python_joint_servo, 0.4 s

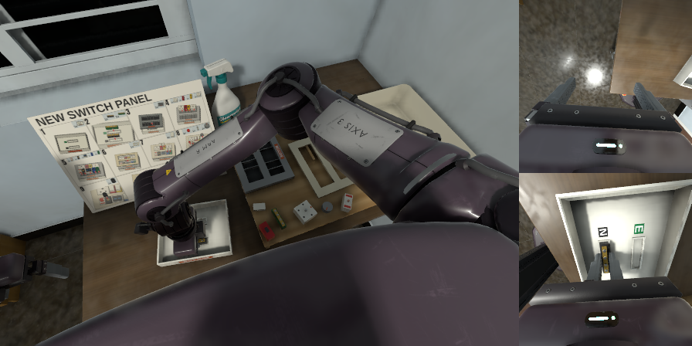R joints 78 -8 -117 84 -64 -10 103, 335 90 22, 0 0 -100, 98 -18 0, 13. L joints 96 92 -114 116 -73 -8 112, 332 421 127, 0 0 -100, 0 -100 0, 110. Torso joints 744. Base. Head -20 60. Camera 117 -20 698, 47 -17 -87, -34 -94 0
right.servo_j([1.354, -0.136, -2.036, 1.464, -1.118, -0.172, 1.795])
right.gripper.move(0.013)
left.servo_j([1.669, 1.606, -1.997, 2.016, -1.273, -0.144, 1.960])
left.gripper.move(0.110)
torso.move(0.744)
base.move(0.000, 0.000, 0.000)
head.move(-0.348, 1.049)

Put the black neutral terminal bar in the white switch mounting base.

right.servo_j([1.353, -0.137, -2.037, 1.463, -1.118, -0.173, 1.795])
right.gripper.move(0.028)
